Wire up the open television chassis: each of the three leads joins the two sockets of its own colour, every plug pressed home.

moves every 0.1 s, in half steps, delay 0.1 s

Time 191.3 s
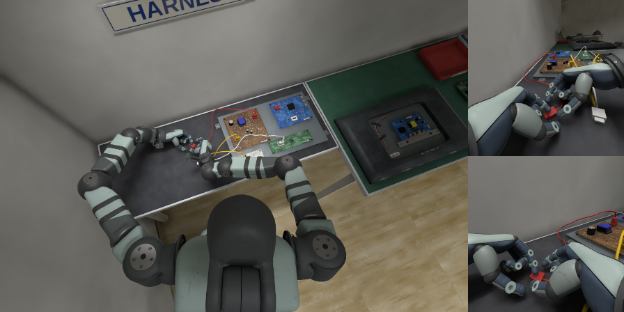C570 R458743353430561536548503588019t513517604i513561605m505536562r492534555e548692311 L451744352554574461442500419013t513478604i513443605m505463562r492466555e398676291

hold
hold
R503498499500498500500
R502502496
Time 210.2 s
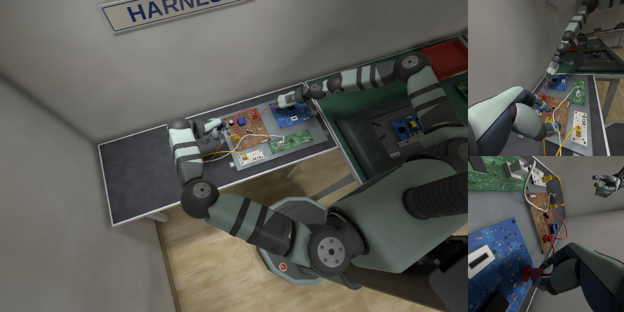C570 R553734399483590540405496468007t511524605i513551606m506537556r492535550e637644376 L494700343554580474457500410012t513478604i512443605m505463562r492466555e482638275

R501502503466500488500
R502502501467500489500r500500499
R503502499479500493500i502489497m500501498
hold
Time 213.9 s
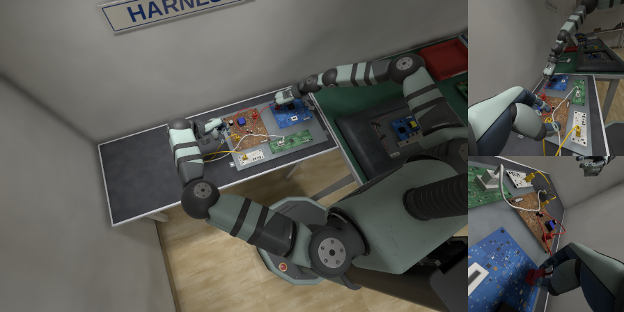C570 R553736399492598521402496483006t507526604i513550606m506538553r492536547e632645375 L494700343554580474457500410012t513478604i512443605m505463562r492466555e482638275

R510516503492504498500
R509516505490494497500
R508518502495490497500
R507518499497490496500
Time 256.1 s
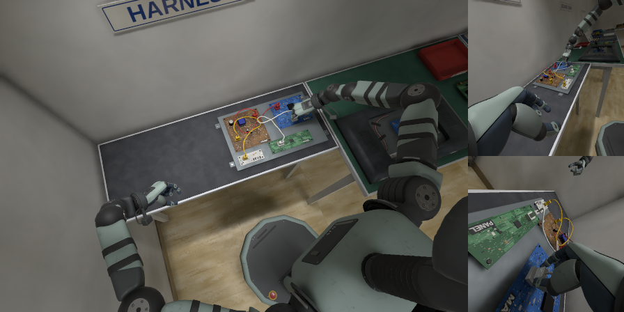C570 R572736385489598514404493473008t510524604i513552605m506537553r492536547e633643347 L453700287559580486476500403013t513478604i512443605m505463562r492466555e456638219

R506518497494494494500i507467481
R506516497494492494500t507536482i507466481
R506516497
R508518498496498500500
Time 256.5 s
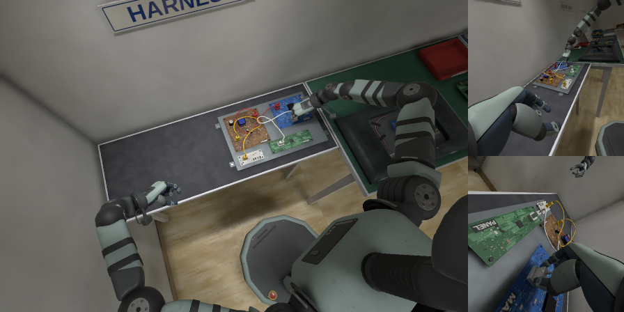C570 R572737385491599512405495470008t510525604i513552605m506537553r492536547e631643348 L453700287559580486476500403013t513478604i512443605m505463562r492466555e456638219

R508520498
R506520497499498497500
hold
R508520498497500501500
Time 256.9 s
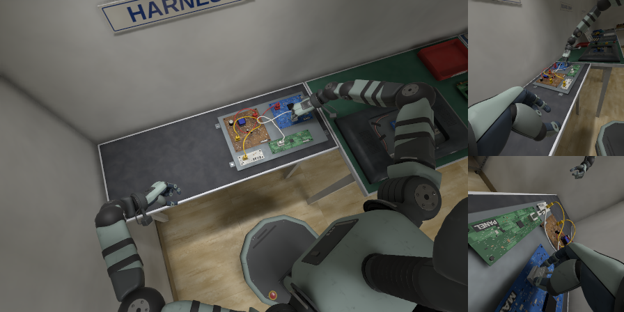C570 R572737385490599511405494469008t510525604i513553605m506537552r492536547e630643349 L453700287559580486476500403013t513478604i512443605m505463562r492466555e456638219

hold
R506520497496500498500
R506520497498500495500
hold
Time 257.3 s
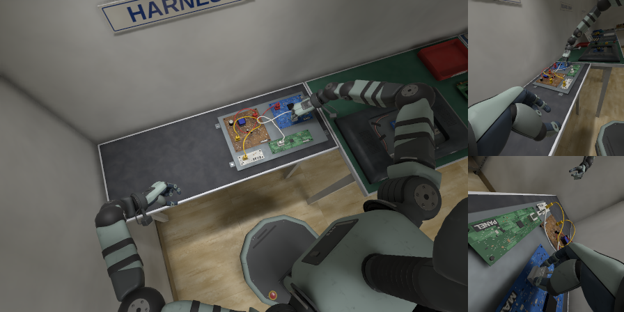C570 R572738385489599511405493469007t510525604i513553605m506537552r492536547e630644348 L453700287559580486476500403013t513478604i512443605m505463562r492466555e456638219

hold
R504508497500500500500t507534484i507468483
R503496499501500503500t506530487i506472486
R503494499t505527490i505474489
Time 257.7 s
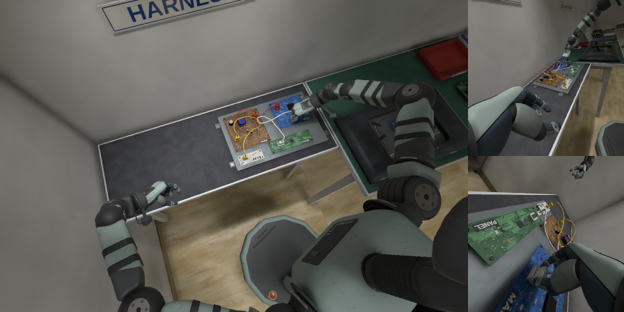C570 R572737385490599511405494469008t510525604i513553605m506537552r492536547e630643348 L453700287559580486476500403013t513478604i512443605m505463562r492466555e456638219

Rt505524491i505476490
Rt504523492i504478491
R501496498t504522493i504478492
R501496498t504519494i504481493
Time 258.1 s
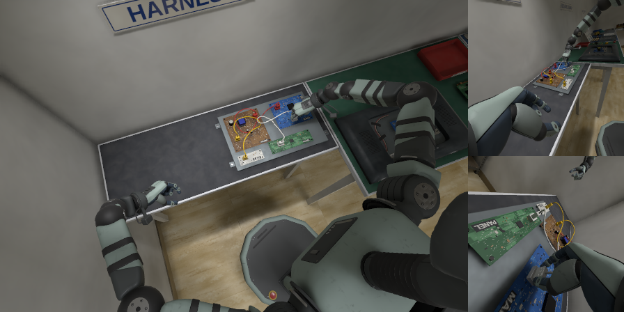C570 R572737385489599511405493469008t510525604i513553606m506537553r492536547e631643348 L453700287559580485476500403013t513478604i512443605m505463562r492466555e456638218

Rt504520493i503480492
Rt503515496i502485495
Rt503516495i501483494
Rt503518495i503482494
Rt503517495i502483494
R502494496t503519494i502482493
Rt502514496i501486496
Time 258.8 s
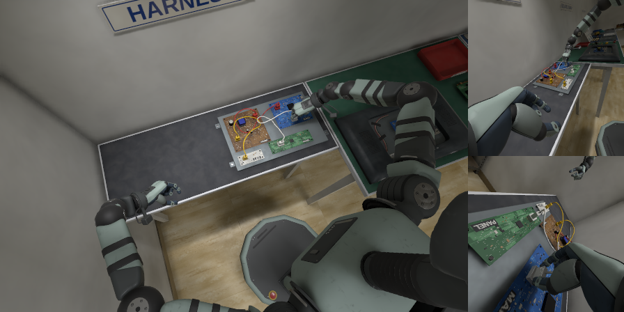C570 R572737385489599511405493469009t511525605i514554606m506537553r492536547e632643348 L453700288559580485476500403013t513478604i512443605m505463562r492466555e456638218

R501494498t503515496i502485495
Rt503517495i503483494
Rt503518494i503481493
Rt503519494
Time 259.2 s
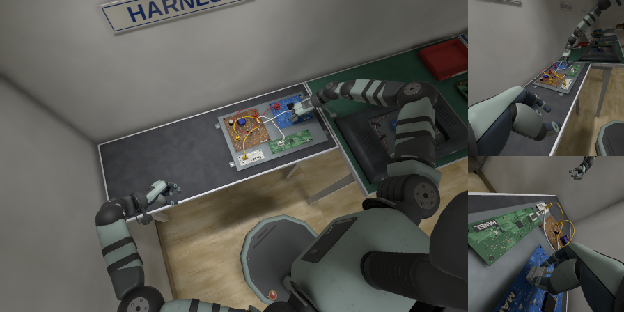C570 R572737385489599511405493469009t511525605i513554606m506537553r492536547e632643348 L453700288559580485476500403013t513478604i512443605m505463562r492466555e456638218

hold
hold
R501498498500500500500t503518494
R501502498498500499500i503482494
Rt503512496i502488496m500500502r500500502
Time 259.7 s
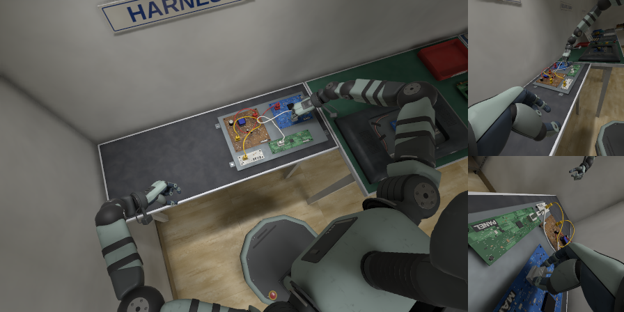C570 R572737385489599511405493469008t511525605i513554606m506537553r492536547e631643348 L453700288559580485476500403013t513478604i512443605m505463562r492466555e456638218

Rt502501499i501499499m500499506r500498505
Rt502494499i500506499r500499506
R502500496t502493500i500507500m500500508
Rt501493500i499507500m499500507r500499505
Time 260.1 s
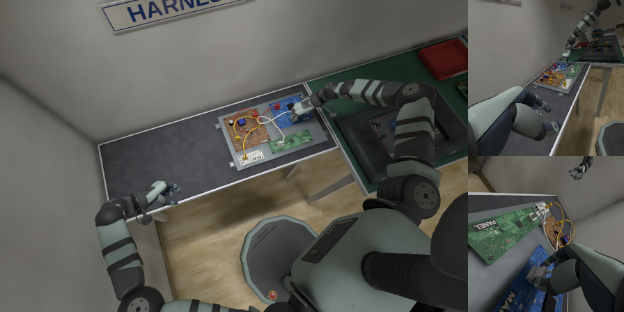C570 R572737385489599510405493469010t511524605i513555606m506537555r492535550e631643348 L453700287559580485476500403013t513478604i512443605m505463562r492466555e456638218

Rt500497500i500503500m499501506r500499503
Rm499501505
R503500495t500499500
R508494481t500496500i500504500
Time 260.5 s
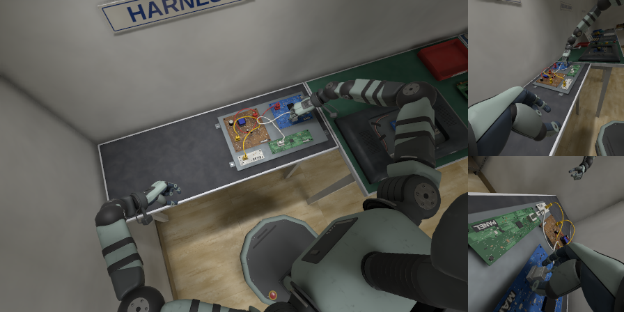C570 R572737385489599510405493469019t513518604i513561605m505537563r492534555e631643348 L453700287559580485476500403013t513478604i512443605m505463562r492466555e456638218

R514486466t500495500
R517476461
R515466465t500498500m501500499
R512458470
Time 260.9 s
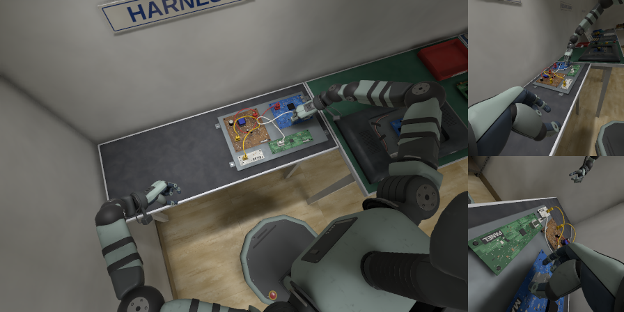C570 R574735381489599510405493469024t513514604i513565605m505537565r492534555e637640346 L453700288559580485476500403013t513478604i512443605m505463562r492466555e456638218

R508456477m500500498
R504454484m500499498
R502456488
R502470492
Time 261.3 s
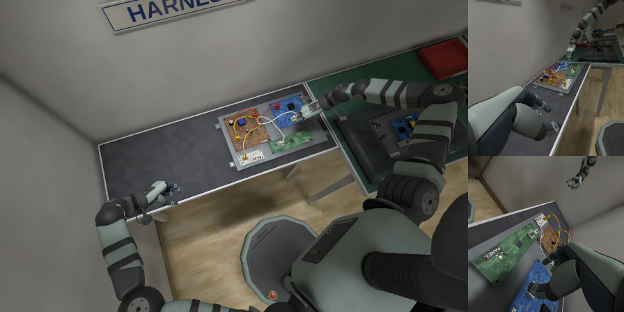C570 R576726376489599511405493469026t512513604i513565605m505537563r492534555e644637342 L453700287559580485476500403013t513478604i512443605m505463562r492466555e456638219

hold
hold
hold
R498466492492510507500
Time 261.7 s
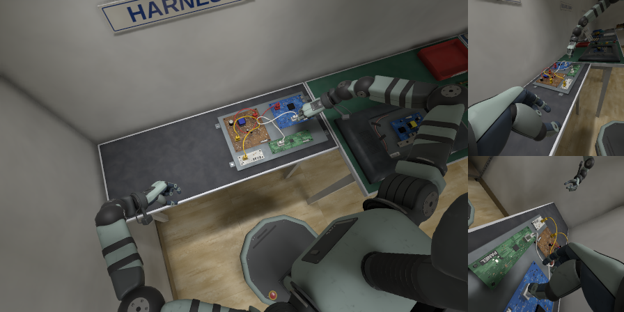C570 R576722375489599510405493469026t512513604i513565605m505536562r492534555e646636341 L453700287559580485476500403013t513478604i512443605m505463562r492466555e456638219

R493434483483520514500
R488420475479526518500
R485426474480528516500
R480432471480528516500
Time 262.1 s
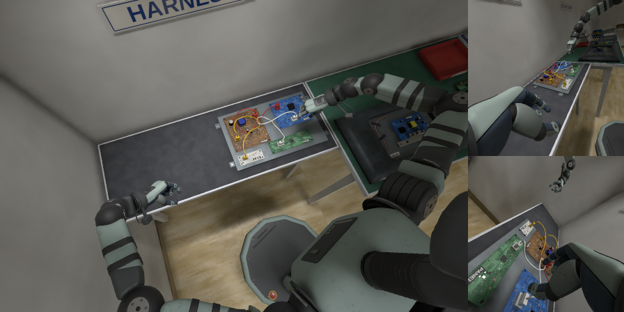C570 R574712372482598503403483481026t512513604i513565605m505536562r492534555e654640336 L453700287559580485476500403013t513478604i512443605m505463562r492466555e456638218

R475438466480526516500
R469442460482522513500
R463444455486516508500
R455446448493510505500
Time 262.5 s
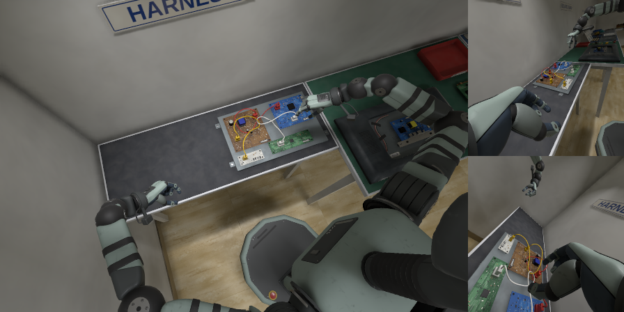C570 R568699366471596493404471503026t512513604i513565605m505536562r492534555e660652330 L453700288559580485476500403013t513478604i512443605m505463562r492466555e456638219

R455454448
R471470466
R490488485
hold
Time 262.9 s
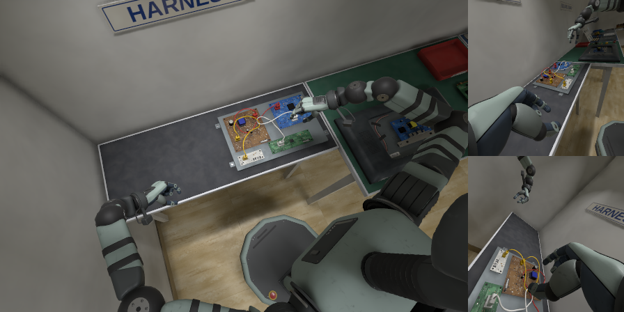C570 R560690356469595492405470509026t512513604i513565605m505536562r492534555e660651330 L453700287559580485476500403013t513478604i512443605m505463562r492466555e456638219

hold
hold
hold
hold
